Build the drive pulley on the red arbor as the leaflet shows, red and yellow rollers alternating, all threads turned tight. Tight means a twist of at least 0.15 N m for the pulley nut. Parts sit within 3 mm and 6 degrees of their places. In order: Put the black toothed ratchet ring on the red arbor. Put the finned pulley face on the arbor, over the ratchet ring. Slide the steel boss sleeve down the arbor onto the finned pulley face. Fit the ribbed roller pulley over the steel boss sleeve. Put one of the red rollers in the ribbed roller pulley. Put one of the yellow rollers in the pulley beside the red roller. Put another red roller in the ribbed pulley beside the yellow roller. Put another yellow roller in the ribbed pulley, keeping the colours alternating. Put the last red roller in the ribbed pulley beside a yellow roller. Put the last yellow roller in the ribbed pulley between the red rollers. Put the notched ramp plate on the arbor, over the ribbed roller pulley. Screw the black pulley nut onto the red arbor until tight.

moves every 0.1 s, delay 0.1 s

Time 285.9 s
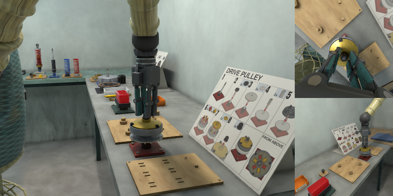C513 R503559464500600500592500461027e495433365

R499500500499445500500e515525483
R499500500500446501500
R500501500500448501500e512524486
R500501500500448500500
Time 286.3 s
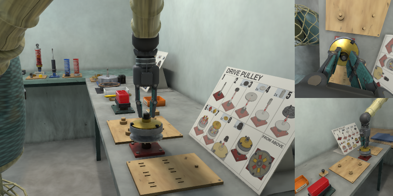C513 R503559464500600500595500531027e501444358

R500500501500448500500e509520490
R500500501499448501500
R500501500499448501500e508518492
R499501500500448500500
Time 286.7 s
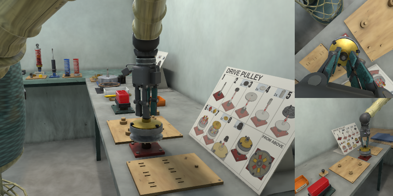C513 R503559464500600500545500589027e505452355

R499500500500448500500e507517492
R500499500500447501500
R501500500500448501500e505514494
R500500500500448500500e505514495
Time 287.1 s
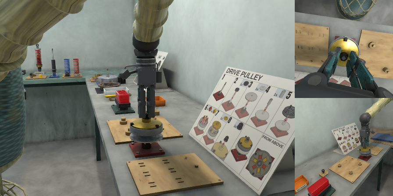C513 R503559464500600500459500591027e508458351

R499500500500448500500
R499500501500450500500e505513497
R500500501499460500500
R500501500499471501500
